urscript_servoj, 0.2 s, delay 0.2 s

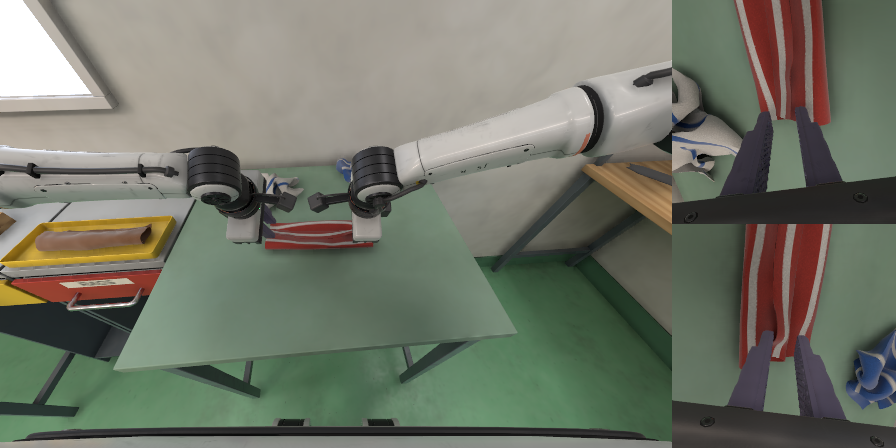R joints 108 18 -117 107 -107 64 3, 510 -53 901, 44 0 -90, 90 1 44, 23. L joints 97 42 -105 116 64 -73 -10, 507 161 901, 43 0 -90, -90 -1 -43, 25. Torso joints 346. Base. Head 0 48. Camera 149 0 1313, 67 0 -74, 0 -100 0
servoj([1.8833, 0.3227, -2.0415, 1.8609, -1.8706, 1.1241, 0.0534]) # right
rq_move(210) # right
servoj([1.6902, 0.7387, -1.8324, 2.0272, 1.1203, -1.2678, -0.1683]) # left
rq_move(206) # left
set_torso([0.346])
set_base([0.000, 0.000, 0.0000])
set_head([-0.0009, 0.8392])

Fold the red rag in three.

servoj([1.8360, 0.2839, -2.1074, 1.9455, -2.1569, 1.1450, 0.3001]) # right
servoj([1.6125, 0.7549, -1.8939, 2.1315, 0.8034, -1.2566, 0.0181]) # left
